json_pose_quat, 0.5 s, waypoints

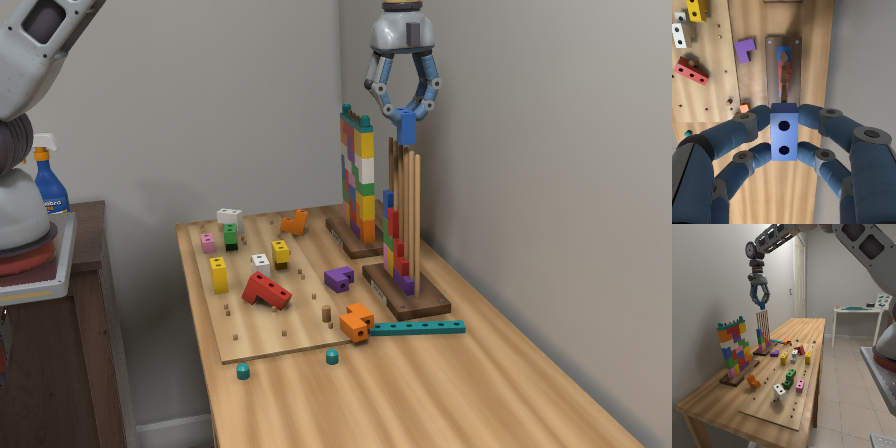R 896 -166 1152, 0 -1 -100, 100 1 0, 18, tips 18 -16 146, 18 18 146, -18 17 147, -18 -17 146. Camera 498 -1220 1386, 24 91 -35, 96 -27 -4
{"arm": {"position": [0.896, -0.166, 1.152], "rotation": [0.003, 0.704, 0.710, 0.000], "gripper": 0.018, "thumb": [0.018, -0.016, 0.146], "index": [0.018, 0.018, 0.146], "middle": [-0.018, 0.017, 0.147], "ring": [-0.018, -0.017, 0.146]}}

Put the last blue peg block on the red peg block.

{"arm": {"position": [0.896, -0.167, 1.079], "rotation": [0.006, 0.702, 0.712, -0.006], "gripper": 0.003, "thumb": [0.018, -0.005, 0.142], "index": [0.018, 0.001, 0.140], "middle": [-0.018, 0.000, 0.140], "ring": [-0.018, -0.001, 0.140]}}
